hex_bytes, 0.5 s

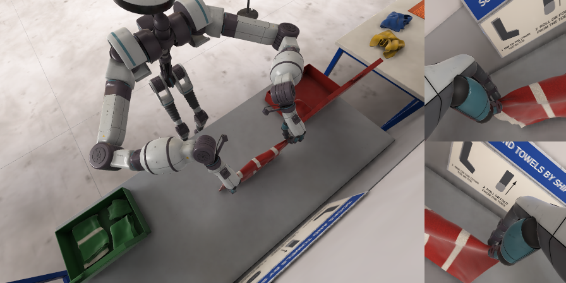R 14 915 220, 1 100 0, 64 0 -77, 0, tips 20 44 153, 29 63 155, 5 63 154. L 309 915 439, 1 100 0, -66 1 75, 0, tips 24 -51 151, 28 -74 154, 6 -69 153. Base. Camera 1988, -6 90 42, 100 7 0

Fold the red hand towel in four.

7695206937FF7F9867FFF800800800800800800800800800870ABC68F7FD806892FFF800800800800800800800800800800800800
